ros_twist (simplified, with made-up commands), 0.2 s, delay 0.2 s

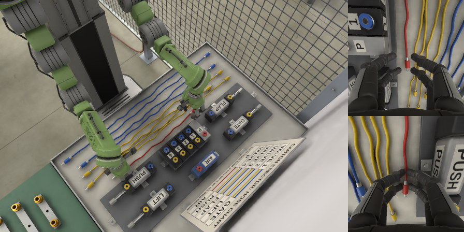R 561 -268 15, 0 3 -100, 100 -1 0, 0, tips 18 -8 148, 18 9 148, -18 11 147, -18 -14 146. L 561 124 58, 0 -3 -100, -100 -1 0, 31, tips 18 18 147, 18 -29 148, -18 -18 147, -18 19 147. Base. Camera 881 -293 1159, -29 28 -91, 67 74 1

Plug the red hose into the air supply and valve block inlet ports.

right_twist: {linear: {x: 0.000, y: 0.000, z: 0.000}, angular: {x: 0.00, y: 0.00, z: 0.00}}
right_gripper: {position: 0.000}
right_thumb: {thumb_x: 0.000, thumb_y: 0.000, thumb_z: 0.000}
right_index: {index_x: 0.000, index_y: 0.000, index_z: 0.000}
right_middle: {middle_x: 0.000, middle_y: 0.000, middle_z: 0.000}
right_ring: {ring_x: 0.000, ring_y: 0.000, ring_z: 0.000}
left_twist: {linear: {x: -0.007, y: 0.001, z: -0.056}, angular: {x: 0.00, y: 0.00, z: 0.34}}
left_gripper: {position: 0.017}
left_thumb: {thumb_x: 0.000, thumb_y: -0.008, thumb_z: -0.003}
left_index: {index_x: 0.000, index_y: 0.015, index_z: -0.006}
left_middle: {middle_x: 0.000, middle_y: 0.010, middle_z: -0.002}
left_ring: {ring_x: 0.000, ring_y: -0.013, ring_z: -0.002}
cmd_vel: {linear: {x: 0.000, y: 0.000}, angular: {z: 0.00}}
